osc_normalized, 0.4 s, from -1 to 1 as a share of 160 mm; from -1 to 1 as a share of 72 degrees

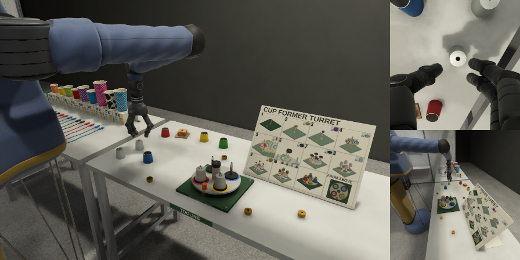R 707 86 89, 0 0 -100, -26 96 0, 46, tips 0 -35 177, 15 34 179, -15 34 178. Base. Camera -248 -944 710, 75 53 -40, 57 -82 -2

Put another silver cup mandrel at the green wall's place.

[-0.062, 0.008, -0.178, -0.002, -0.002, 0.004, 0.39, 0.000, 0.000, 0.000, 0.000, 0.000, 0.000, 0.000, 0.000, 0.000, 0.000, 0.000, 0.000]
